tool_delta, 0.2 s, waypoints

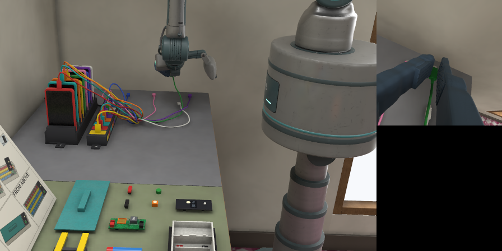R -35 433 1447, -4 54 84, 99 -10 11, 10. Base. Camera 539, 2 40 91, 100 -4 0

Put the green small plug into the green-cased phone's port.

R529429431503457501490 B500500500
